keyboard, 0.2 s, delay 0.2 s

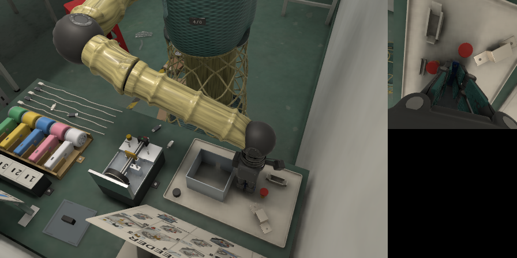R 127 782 387, 0 100 0, -42 0 -91, 13. Base. Camera 815, -3 79 61, 100 4 0

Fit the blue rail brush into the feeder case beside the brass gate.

> r18 x6
